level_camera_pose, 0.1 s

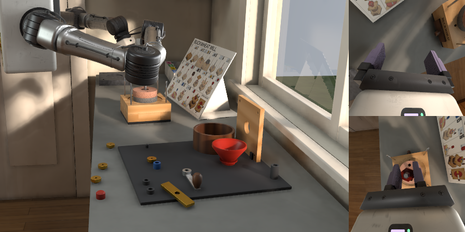R -107 331 1785, -19 73 66, 96 0 27, 28. L -168 383 2044, 47 87 -18, -36 0 -93, 94. Base. Camera 563, 1 30 95, 100 -2 0
R473583696481573566596500527028 L458596761547587482464500407094 B500500500

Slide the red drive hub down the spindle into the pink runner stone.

R473584696479566573596500527024 L458596761547586482464500407094
